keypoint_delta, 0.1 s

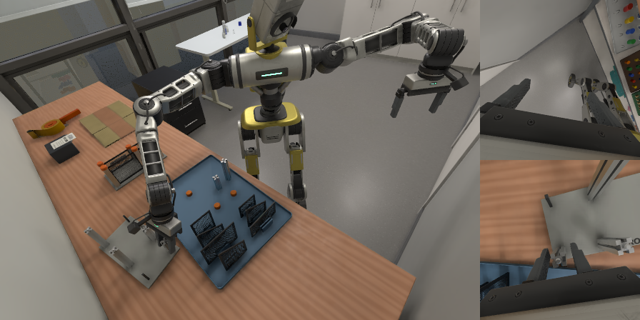R -332 681 327, -18 94 -29, -85 0 53, 40. L 501 482 634, 0 100 0, -100 0 -3, 110. Base. Camera 1551, -9 70 71, 99 13 0

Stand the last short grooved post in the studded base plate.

R503465505499500500500500501 L500500500 B500500500
